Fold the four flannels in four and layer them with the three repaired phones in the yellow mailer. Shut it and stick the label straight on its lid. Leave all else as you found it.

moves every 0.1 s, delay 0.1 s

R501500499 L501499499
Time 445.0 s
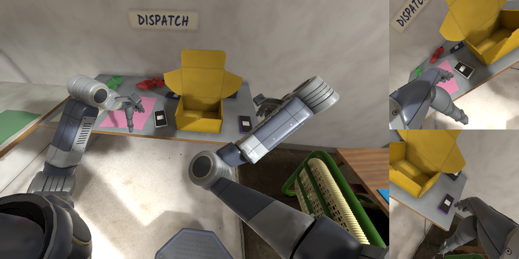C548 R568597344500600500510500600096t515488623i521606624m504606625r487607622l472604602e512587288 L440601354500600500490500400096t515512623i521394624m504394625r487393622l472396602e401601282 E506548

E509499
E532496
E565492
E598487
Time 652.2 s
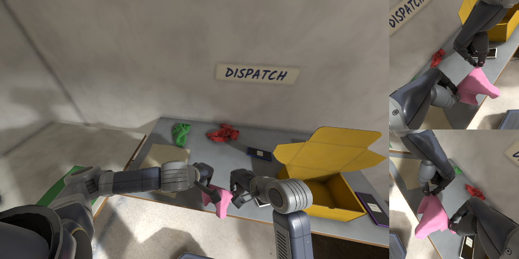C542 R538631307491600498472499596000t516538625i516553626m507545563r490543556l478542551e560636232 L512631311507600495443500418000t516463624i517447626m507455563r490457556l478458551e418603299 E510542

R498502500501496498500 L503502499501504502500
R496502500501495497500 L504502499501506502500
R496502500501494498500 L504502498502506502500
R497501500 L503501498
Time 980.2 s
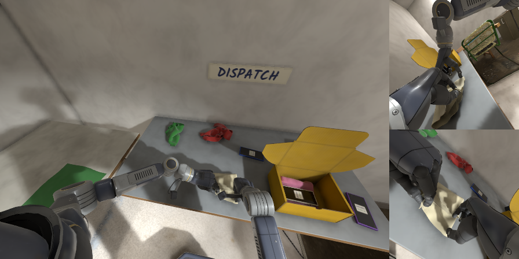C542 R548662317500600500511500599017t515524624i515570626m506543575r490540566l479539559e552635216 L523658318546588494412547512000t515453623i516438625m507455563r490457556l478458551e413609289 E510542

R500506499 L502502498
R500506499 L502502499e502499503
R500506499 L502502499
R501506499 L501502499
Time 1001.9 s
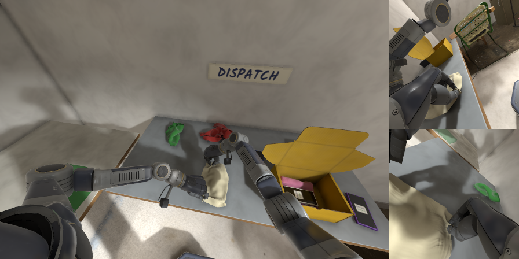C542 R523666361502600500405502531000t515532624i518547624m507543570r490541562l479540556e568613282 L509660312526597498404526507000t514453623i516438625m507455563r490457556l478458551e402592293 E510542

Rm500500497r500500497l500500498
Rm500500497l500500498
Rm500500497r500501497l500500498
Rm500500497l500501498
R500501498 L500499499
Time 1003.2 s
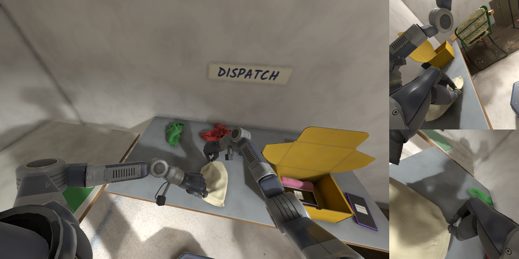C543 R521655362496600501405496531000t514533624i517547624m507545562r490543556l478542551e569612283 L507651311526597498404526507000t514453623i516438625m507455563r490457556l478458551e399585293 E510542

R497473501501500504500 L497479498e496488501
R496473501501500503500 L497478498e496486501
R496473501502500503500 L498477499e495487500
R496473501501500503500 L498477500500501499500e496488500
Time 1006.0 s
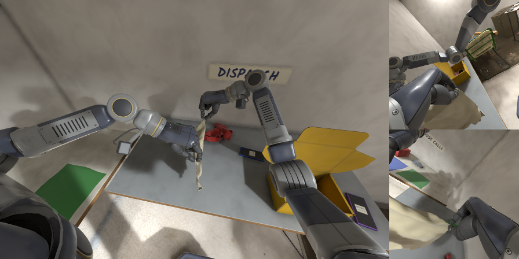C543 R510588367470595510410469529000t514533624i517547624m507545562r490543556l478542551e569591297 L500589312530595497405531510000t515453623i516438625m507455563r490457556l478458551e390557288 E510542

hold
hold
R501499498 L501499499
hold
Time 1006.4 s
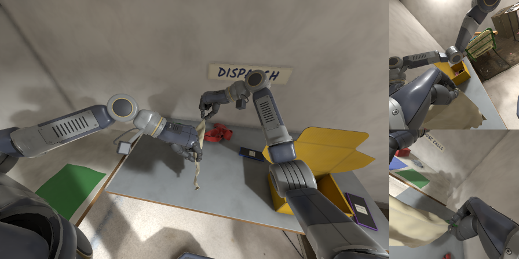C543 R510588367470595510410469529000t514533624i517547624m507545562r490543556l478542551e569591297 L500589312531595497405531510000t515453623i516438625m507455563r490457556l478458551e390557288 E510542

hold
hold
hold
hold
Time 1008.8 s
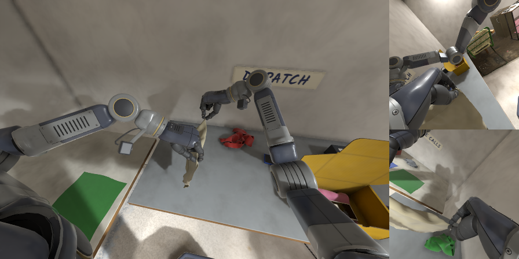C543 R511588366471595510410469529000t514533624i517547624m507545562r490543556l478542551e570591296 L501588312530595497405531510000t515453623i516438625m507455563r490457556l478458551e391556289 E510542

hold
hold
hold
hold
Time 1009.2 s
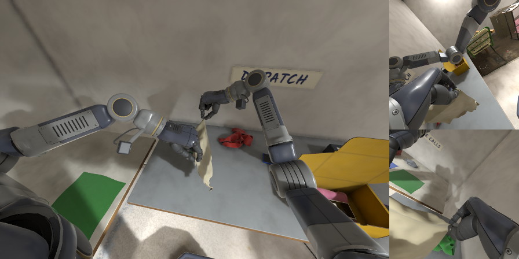C543 R510588367471595510410469529000t514533624i517547624m507545562r490543556l478542551e569591297 L500588312531595497405531510000t515453623i516438625m507455563r490457556l478458551e391557288 E510542

hold
hold
hold
hold
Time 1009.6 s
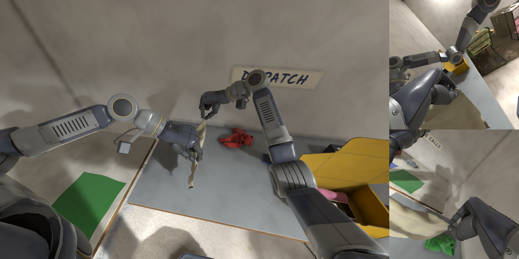C543 R510588367471595510410469529000t514533624i517547624m507545562r490543556l478542551e569591297 L500588312530595497405531510000t515453623i516438625m507455563r490457556l478458551e390557288 E510542

hold
hold
hold
hold
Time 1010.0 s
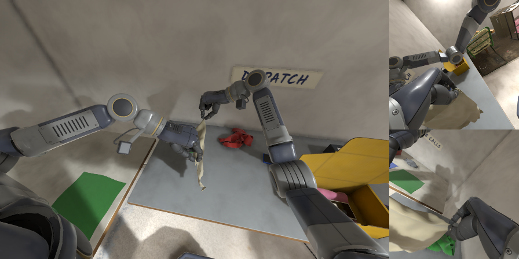C543 R510588367471595510410469529000t514533624i517547624m507545562r490543556l478542551e569591297 L500588312531595497405531510000t515453623i516438625m507455563r490457556l478458551e390557288 E510542

hold
hold
hold
hold
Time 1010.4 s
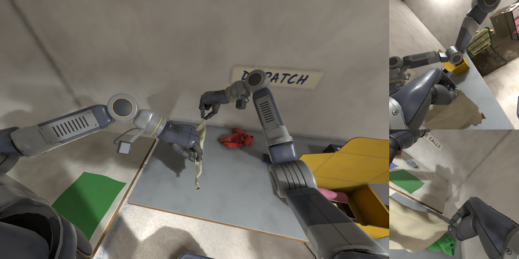C543 R510588367471595510410469529000t514533624i517547624m507545562r490543556l478542551e569591297 L500588312531595497405531510000t515453623i516438625m507455563r490457556l478458551e390557288 E510542

hold
hold
hold
R501502498 L501502499
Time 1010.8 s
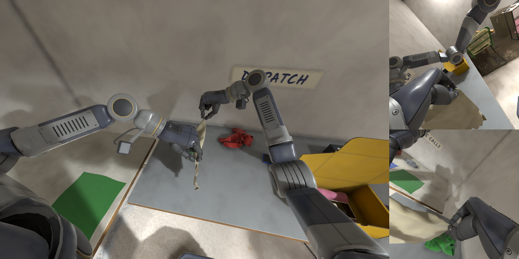C543 R510588367471595510410469529000t514533624i517547624m507545562r490543556l478542551e569591297 L500588312531595497405531510000t515453623i516438625m507455563r490457556l478458551e390557288 E510542

R501506498 L501506499
R502509499 L502509498
R503512498 L503512498
R504514498500500499500 L504514498500500501500
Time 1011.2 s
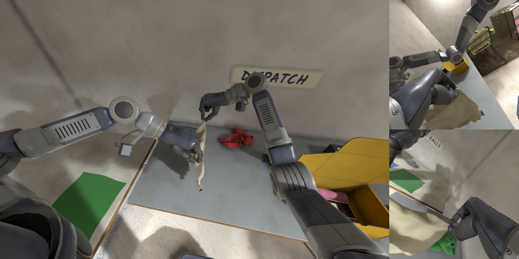C543 R511591367471595510410469529000t514533624i517547624m507545562r490543556l478542551e569592296 L501591312531595497405531510000t515453623i516438625m507455563r490457556l478458551e390558289 E510542

R504516498 L505515498
R505517498 L505517497501500501500e504504505
R507518497499500499500 L506518497e505503506
R508517497 L508517497e506503508
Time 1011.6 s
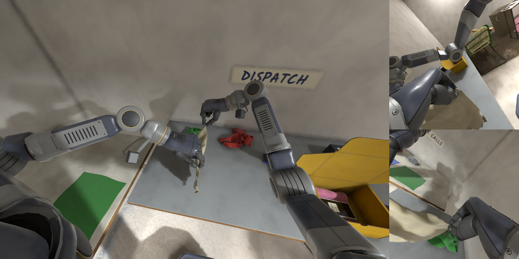C543 R512599366472595509409470529000t514533624i517547624m507545562r490543556l478542551e570597293 L503599312529596497405529510000t515453623i516438625m507455563r490457556l478458551e392561291 E510542

R510517497 L510516497500500501500
R512516497500500499500 L512515497
R514515496 L514515496
R515514496500500499500 L515515496
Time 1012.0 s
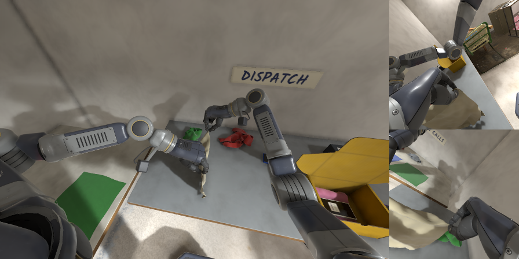C543 R517607365473596509409472530000t514533624i517547624m507545562r490543556l478542551e572601290 L507606311528596497405528510000t515453623i516438625m507455563r490457556l478458551e395562295 E510542

R516513496500500499500 L516514496501500501500
R517513495499500499500 L517513496e517496516
R518514495499500499500 L518513495500500501500e517495517
R518514495500500498500 L519513495
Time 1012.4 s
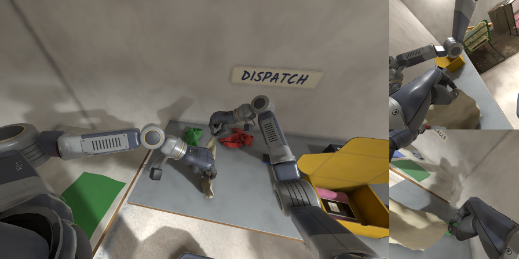C543 R524613364475596508408473530000t514533624i517547624m507545562r490543556l478542551e575604287 L514613310527596497404527510000t515453623i516438625m507455563r490457556l478458551e402561302 E510542

R518513496500500498500 L518513496
R517513496 L517513496501500501500
R516513496499500499500 L517513496
R516513496 L517513496
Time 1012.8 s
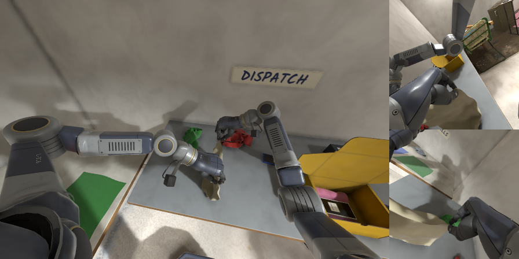C543 R532619363477597508408475530000t514533624i517547624m507545562r490543556l478542551e577607284 L522619308526597497404526511000t515453623i516438625m507455563r490457556l478458551e410561308 E510542

R516513495500500498500 L516514496500500501500e521497513
R516513495500500498500 L516514495e523495513
R516513496 L516513496500499501500e521498512
R516513496499500498500 L516513495501499501500e523499510
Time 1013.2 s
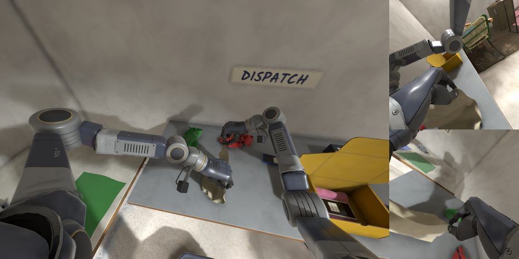C543 R539626361479597507407477530000t514533624i517547624m507545562r490543556l478542551e579609281 L529626307524597497404524510000t515453623i516438625m507455563r490457556l478458551e419560314 E510542

R516513496e507503497 L516513496501500501500e524499510
R516512496 L517512496
R516511496500500498500 L516511496500500501500
R514512496 L515512495
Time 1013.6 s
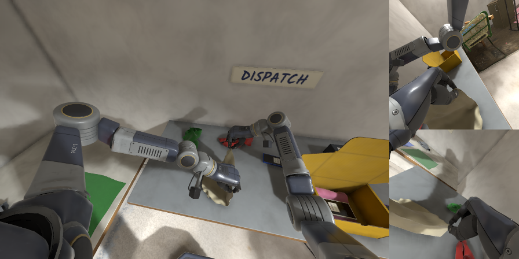C543 R545630360480598506407479530000t514533624i517547624m507545562r490543556l478542551e582610280 L536631306523597498403523510000t515453623i516438625m507455563r490457556l478458551e427559317 E510542

R513510497 L514510496501500501500
R512509497499500499500 L512509496
R510507497 L510507497e517500503
R507505497500500499500 L507505498
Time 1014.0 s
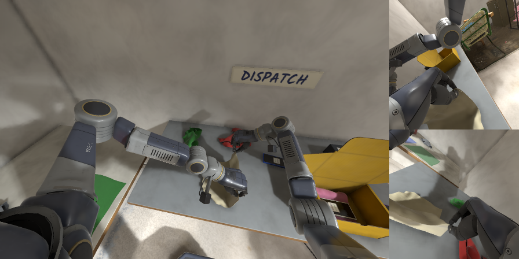C543 R551636359482598506407481530000t514533624i517547624m507545562r490543556l478542551e583611278 L542636305521598498403521511000t515453623i516438625m507455563r490457556l478458551e436558320 E510542

R505503498500500499500 L505503498500500501500
R502501498
L500500498
hold
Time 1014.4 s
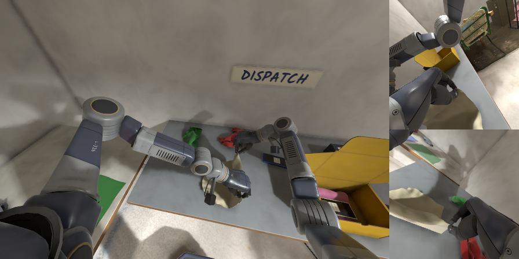C543 R554637359483598505406482530000t514533624i517547624m507545562r490543556l478542551e584611278 L544637304520598498403521511000t515453623i516438625m507455563r490457556l478458551e440557320 E510542

hold
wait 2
R498499500 L499500498
L498500498
hold
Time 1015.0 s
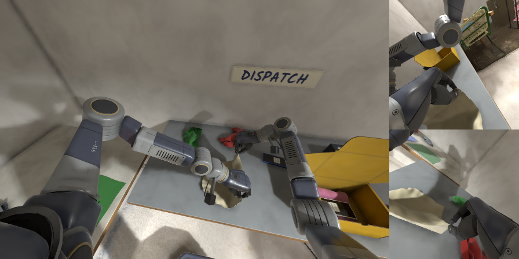C543 R554637359483598505406483530000t514533624i517547624m507545562r490543556l478542551e584611278 L544637305520598498403521511000t515453623i516438625m507455563r490457556l478458551e440557320 E510542

hold
hold
hold
R498496499 L499496499
R497493499 L498493499
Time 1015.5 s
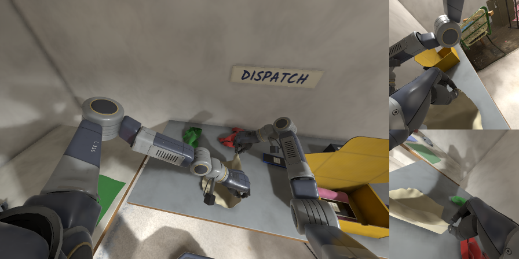C543 R554637359483598505406483530000t514533624i517547624m507545562r490543556l478542551e584610278 L544637305520598498403521511000t515453623i516438625m507455563r490457556l478458551e440557320 E510542

R496490500501500501500 L496491499
R495488500 L495489498500500499500
R494485500500500501500 L494486499
R493483500500500501500 L492484500e488496497
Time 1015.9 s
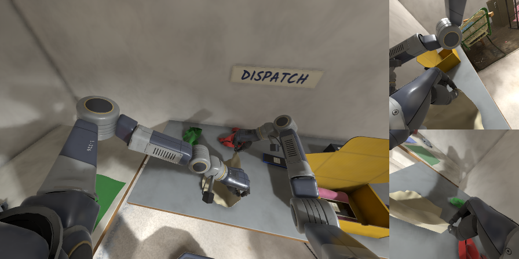C543 R552632359482598506407481530000t514533624i517547624m507545562r490543556l478542551e583609279 L542632305521598498403521511000t515453623i516438625m507455563r490457556l478458551e435556319 E510542

R491482500501500501500 L491482500500500499500e487495496
R490481500501500501500 L490481500
R489480500500500502500 L489480500
R488479501500500502500 L488480501500500499500
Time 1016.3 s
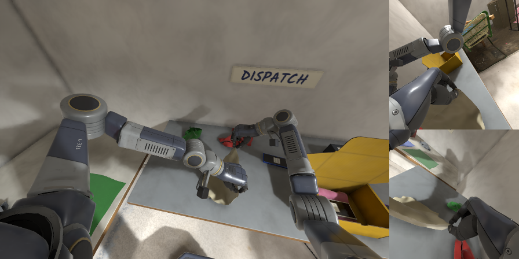C543 R548625360480598507407479530000t514533624i517547624m507545562r490543556l478542551e583608281 L538625305522597498403522511000t515453623i516438625m507455563r490457556l478458551e429553317 E510542

R488480502501500502500 L488481501
R487481501501500502500 L487481501500500499500
R486481501501500502500 L486481501500500499500e482499492
R486482501501500502500 L486482501
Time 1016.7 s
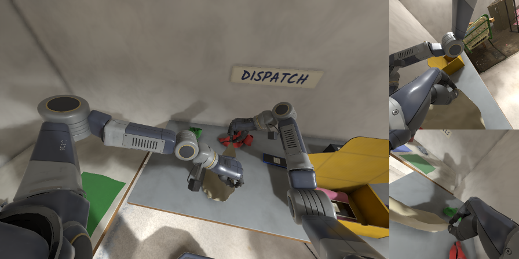C543 R543617361478597507408477530000t514533624i517547624m507545562r490543556l478542551e582606283 L534617306523597498403524510000t515453623i516438625m507455563r490457556l478458551e422553315 E510542

R486482501501501502500 L486482501
R485482502501501503500 L485482502
R484481502501501503500 L483481502
R483481502501501503500 L483482502
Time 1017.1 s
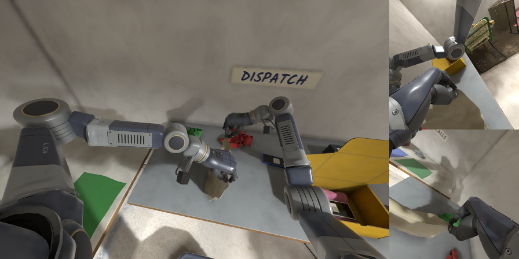C543 R537610362474596509409473530000t514533624i517547624m507545562r490543556l478542551e580604286 L527610307524597498404524510000t515453623i516438625m507455563r490457556l478458551e414553310 E510542

R481481502 L482482502e484500488
R481482502501500502500 L481482502e484500487
R481483502501501503500 L481483502e482500486
R481485502501501503500 L481485503e485502487
